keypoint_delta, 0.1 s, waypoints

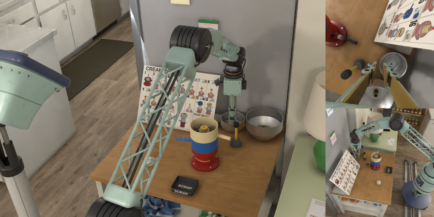R 247 1165 1687, 0 100 0, 19 0 98, 24. Base. Camera 1992, -4 54 84, 100 8 0

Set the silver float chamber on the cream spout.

R500506500 B500500500
